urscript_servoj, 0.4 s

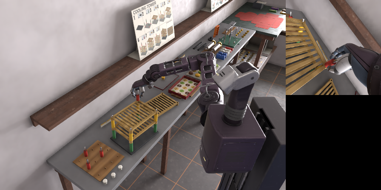R joints 64 105 -82 104 77 -38 26, 370 -522 208, 0 0 -100, 95 -30 0, 21, tips 12 22 104, 20 56 105, 5 55 105, -9 34 48, -18 34 43. Torso joints 746. Base. Camera 374 610 1090, -2 -79 -61, -100 2 1
servoj([1.1252, 1.8322, -1.4234, 1.8071, 1.3380, -0.6569, 0.4460])
rq_move(190)
set_thumb([0.012, 0.022, 0.104])
set_index([0.020, 0.056, 0.105])
set_middle([0.005, 0.055, 0.105])
set_ring([-0.009, 0.034, 0.048])
set_little([-0.018, 0.034, 0.043])
set_torso([0.746])
set_base([0.000, 0.000, 0.0000])

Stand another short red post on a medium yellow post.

servoj([1.1452, 1.8456, -1.3456, 1.8281, 1.3690, -0.7528, 0.4369])
rq_move(168)
set_thumb([0.013, 0.019, 0.104])
set_index([0.020, 0.059, 0.105])
set_middle([0.006, 0.060, 0.105])
set_ring([-0.009, 0.034, 0.054])
set_little([-0.018, 0.032, 0.049])
